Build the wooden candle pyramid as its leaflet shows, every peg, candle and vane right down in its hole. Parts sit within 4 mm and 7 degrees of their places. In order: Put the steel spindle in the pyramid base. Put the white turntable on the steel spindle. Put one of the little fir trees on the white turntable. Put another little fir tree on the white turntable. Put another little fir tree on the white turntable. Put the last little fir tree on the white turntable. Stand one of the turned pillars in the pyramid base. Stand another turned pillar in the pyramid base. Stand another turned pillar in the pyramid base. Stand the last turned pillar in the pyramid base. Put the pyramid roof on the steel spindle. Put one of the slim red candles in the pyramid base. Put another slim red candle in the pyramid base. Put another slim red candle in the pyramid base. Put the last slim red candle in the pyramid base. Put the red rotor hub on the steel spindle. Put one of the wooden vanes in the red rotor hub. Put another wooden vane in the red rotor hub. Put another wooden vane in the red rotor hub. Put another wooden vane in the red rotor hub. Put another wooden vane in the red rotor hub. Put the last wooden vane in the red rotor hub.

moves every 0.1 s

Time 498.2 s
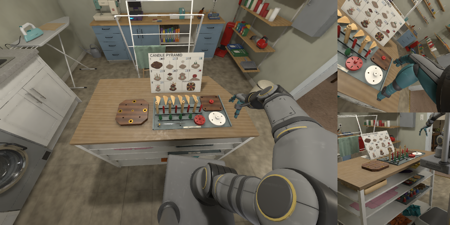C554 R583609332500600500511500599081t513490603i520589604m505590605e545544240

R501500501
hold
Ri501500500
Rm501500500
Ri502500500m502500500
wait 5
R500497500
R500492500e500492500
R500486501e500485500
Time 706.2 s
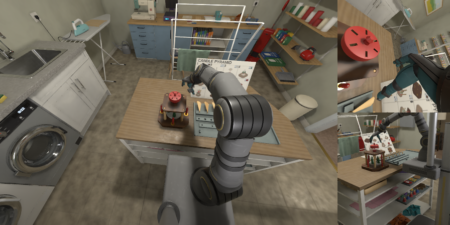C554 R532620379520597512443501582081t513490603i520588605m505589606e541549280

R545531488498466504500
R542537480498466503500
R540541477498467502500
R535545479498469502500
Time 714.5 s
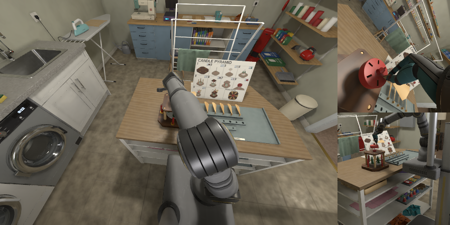C554 R518616366519598507524489596000t513532605i514543606m505538553e519549264

R501506500
hold
R501502500
hold
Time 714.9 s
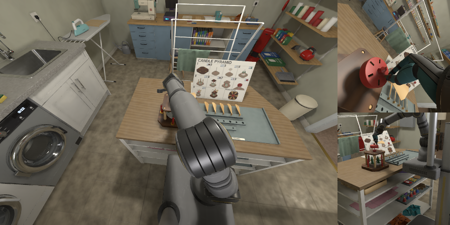C554 R518618366519598507524489596000t513532605i514543606m505538553e518549264

hold
Rt502508497
Rt501504499i501496499
Rt500499500i500501500
hold
Rt500498500i499502500
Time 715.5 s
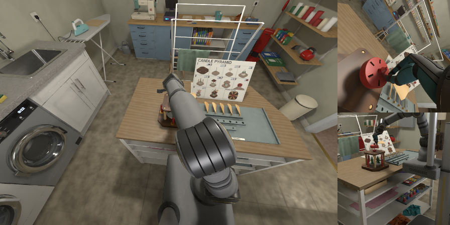C554 R518618366519598507524489596000t513529605i514543605m505538553e518549264

Rt500498500i499503500
Rt500497500i499506501
Rt500495499i498514500m500499504
Rm500498506
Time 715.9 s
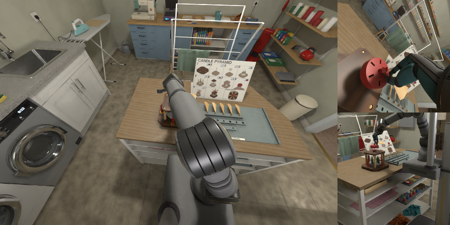C554 R518618366519598507524489596005t512526605i513550606m505537555e518549264

Rt500499499i499507499m500498504
Rt500502500i500500499m500500504
Rm500501504
Rm500501503
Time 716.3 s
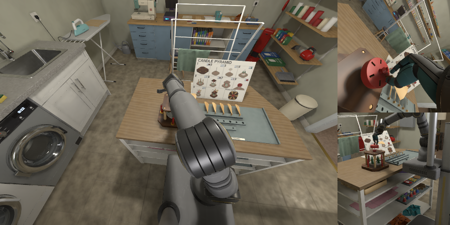C554 R518618366519598507524489596006t512526604i513553605m505536560e518549264

Rm500500502
Ri500499500m500500502
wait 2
Re506497502
Re512495504
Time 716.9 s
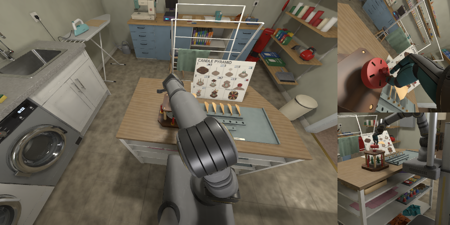C554 R518618366520598507524489596005t512527604i513552605m505536563e519549264

Re517494506
Re517495506
hold
hold
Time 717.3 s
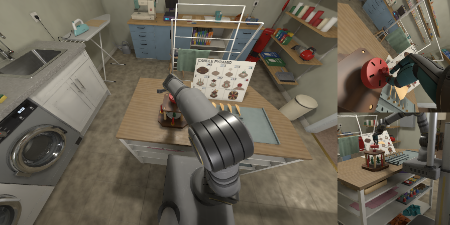C554 R518618366519598507524489596005t512527604i513552605m505536563e524547266

hold
hold
R498492501
R496485504499499500500
R503477512499493498500
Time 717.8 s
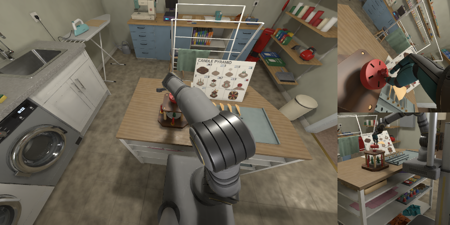C554 R517615367519598506524489597005t512527604i513552605m505536563e525547266

R515475522499485495500
R533478532499477492500
R546486537499471490500
R552495536500468489500
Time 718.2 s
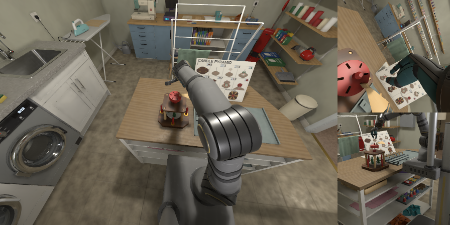C554 R527608377526596510497490599005t512527604i513552605m505536563e530547271

R553502531501467489500
R549512520503468489500
R546520509504469490500
R539529498504472492500
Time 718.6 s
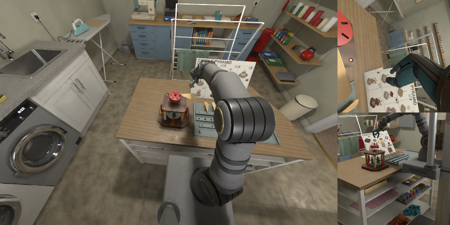C554 R543610386532592523460492591005t512527604i513552605m505536563e540547277

R534534490505475493500
R529538485505477493500
R529541481505477493500
R529544479505476493500
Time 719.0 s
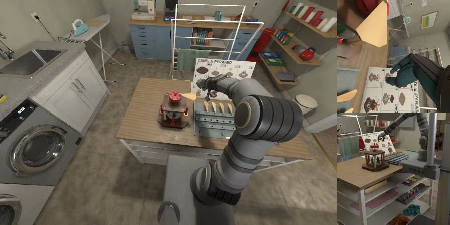C554 R555623382532587538432493573005t512527604i513552605m505536563e552548278

R526540481506478494500
R520530486505484496500
R514522490504488497500
R512518491502490497500
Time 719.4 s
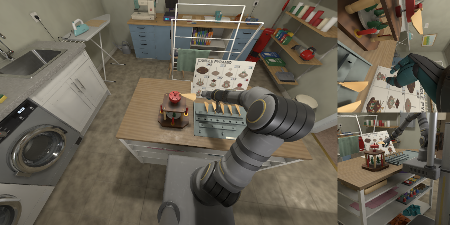C554 R564638376525582552414494551005t512527604i513552605m505536563e561551280

R512518492502491497500
R511521491501491497500e525510501
R511524489501489497500e550519491
R517530486503484496500e573535481
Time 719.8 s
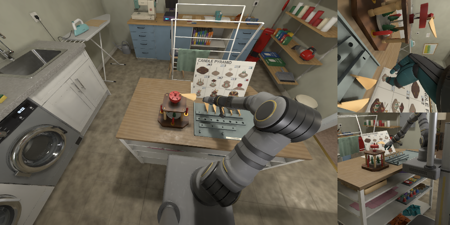C554 R568646372522580556408497540005t512527604i513552605m505536563e572555281

R522533484507480496500e576547477
R517531485508480496500e559546481
R508525489506483497500e538537487
R501515494503489498500e520523494
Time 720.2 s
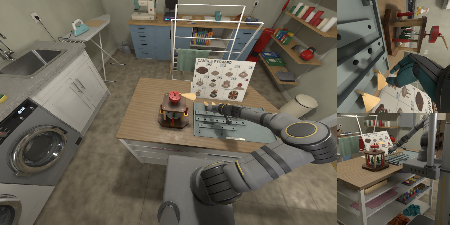C554 R573657367510574567401499516005t512527604i513552605m505536563e594571274

Re508510498
R500501499
hold
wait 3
R498501500
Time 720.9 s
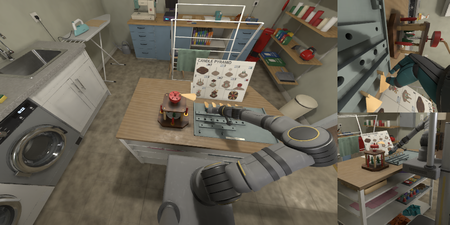C554 R573659366508573568401500512005t512527604i513552605m505536563e597574273

hold
hold
hold
R501506501500499500500
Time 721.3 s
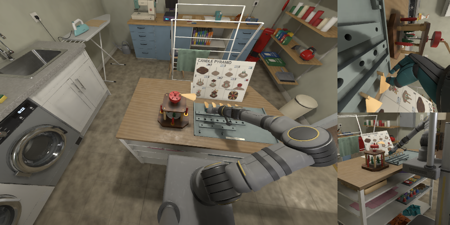C554 R573659366508573568401500512005t512527604i513552605m505536563e597574273

R502512502500499499500
R501516501
R501515501
R500509500
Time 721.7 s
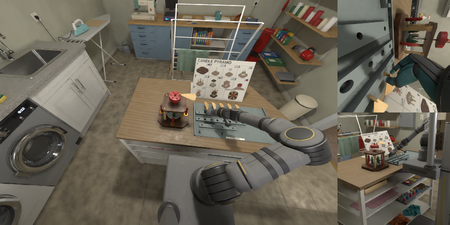C554 R573664367508573568401501511005t512527604i513552605m505536563e599578274

R500504500
hold
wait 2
Rt500504500i500496500
hold
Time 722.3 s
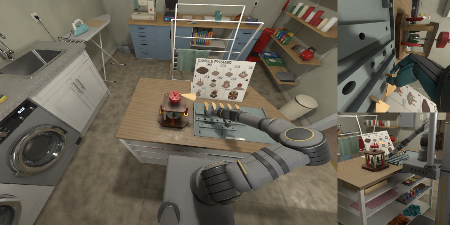C554 R573666367508573568401501511002t512528604i513550605m505536563e599579274

Rt500504500i500495500
Rt500504500i500495500
Rt500504500i500495500
Rt500504500i501495499
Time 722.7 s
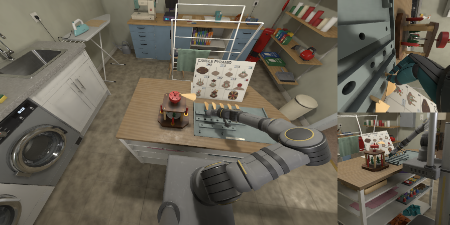C554 R573665367508573568401501511000t512532605i513546606m505536563e599579274

R500496500t501502499i501497499e502501496
R500489501t501506497i501493497m500500498e501498493
R499476501t501508497i501492497m500500497e498491490
R498462502500499500500e495484487
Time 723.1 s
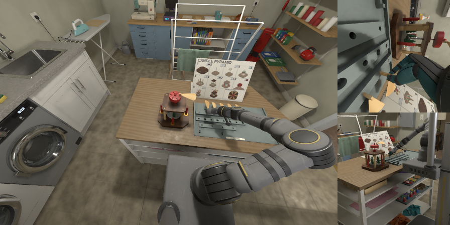C554 R573659367508573568401501511000t513533604i514545605m505537561e599577272

R494450504501498500500m500500497e492479485
R488444507501496501500m500500497e488477489
R482441510501495501500e483475495
R479440513501494501500m500500497
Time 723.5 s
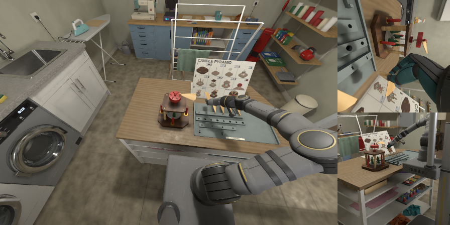C554 R568638370504572569400500506000t513533604i514545605m505537557e595569268

R474441513501493501500
R468444512501492501500
R460449510501490501500m500500498
R453457507502488502500
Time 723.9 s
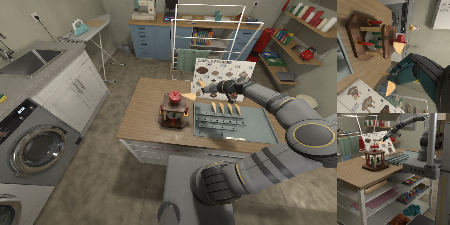C554 R557620373497572570400500497000t513533604i514545605m505537555e586560269

R446466503502487502500
R441476499502486502500m500501498
R437483496502486502500
R436488495502485502500
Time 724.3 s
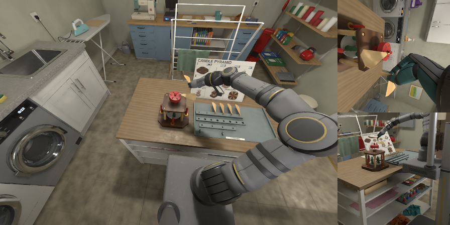C554 R531609373482570569403497477000t513533604i514545605m505538553e582558273

R439493495502486502500e489500518
R445499496502488502500
R458507498501491502500
R475513500
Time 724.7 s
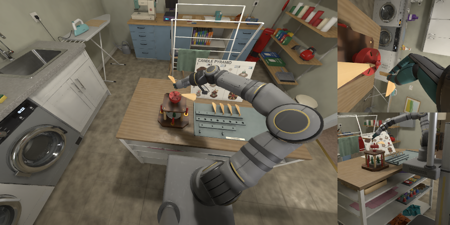C554 R512609372470568567407496463000t513533604i514545605m505538553e578559281

R489513501
hold
R500502500
hold
hold
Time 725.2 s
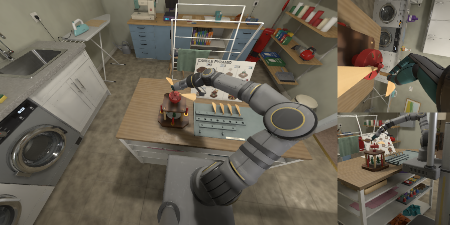C554 R510612372470568567407496462000t513533604i514545605m505538553e579560283

hold
hold
R501499501
hold
hold
R501500500
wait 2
R502502500500500502500
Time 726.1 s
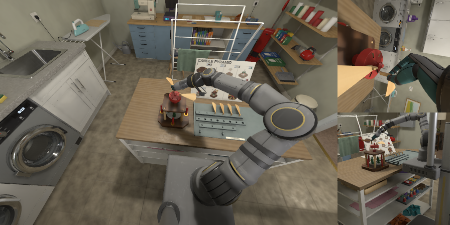C554 R510612372470568567407496462000t513533604i514545605m505538553e579560283

R503505499500499504500
R501507499500499504500
R499507499
R498507499
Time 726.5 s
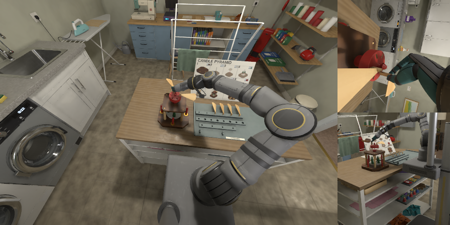C554 R510614372466566567408492462000t513533604i514545605m505538553e581563284

R499506500
hold
R500501500
hold
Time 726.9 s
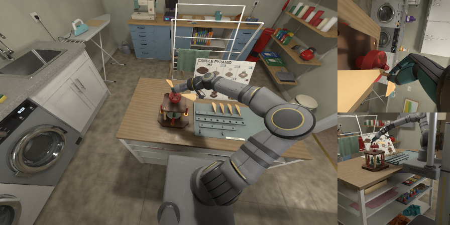C554 R510616372466567567408492462000t513533604i514545605m505538553e582564284

hold
hold
R501502500
R501505501
R501507501
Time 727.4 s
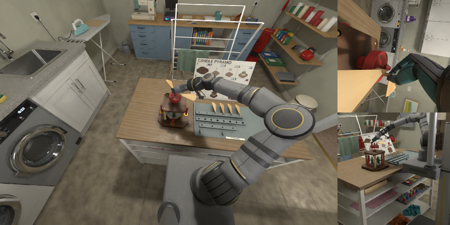C554 R510616372466567567408492462000t513533604i514545605m505538553e582564285

R500507501
R501505500
hold
hold
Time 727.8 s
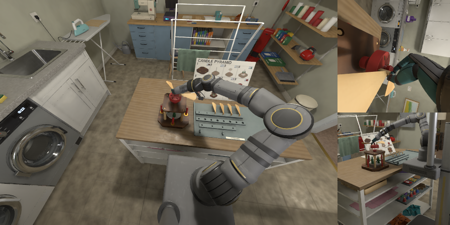C554 R510618372466566567408492462000t512533604i514545605m505538553e582565285

hold
Rt501505498i501494498
Rt500502499i500498499
Rt500499500i500501500
Rt500499500i500501500
R500500500t501498500i500502500
Rt501497500i500502500
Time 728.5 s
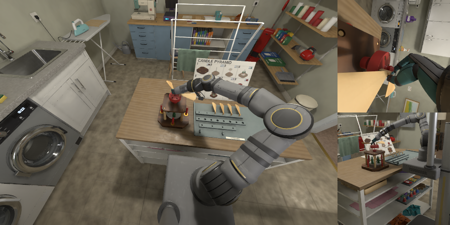C554 R510619372466567567408492462000t512531604i514547605m505538553e582565285

Rt500496500i499504500
Rt500497500i499504500m500499502
Rm500500504
Ri500502500m500499507
